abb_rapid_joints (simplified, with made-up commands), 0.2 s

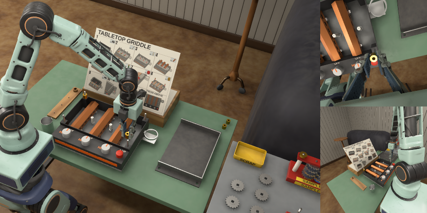R joints 38 19 -24 118 11 45 -65, 248 -350 165, 0 0 -100, -4 -100 0, 18. Torso joints 404. Base. Camera -608 -727 1241, 69 20 -70, 35 -93 8
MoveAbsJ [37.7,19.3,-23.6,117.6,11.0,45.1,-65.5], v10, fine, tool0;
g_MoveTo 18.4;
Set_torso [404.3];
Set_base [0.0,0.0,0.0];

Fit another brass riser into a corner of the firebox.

MoveAbsJ [38.2,20.3,-23.4,117.9,11.5,43.7,-66.1], v50, fine, tool0;
g_MoveTo 13.8;
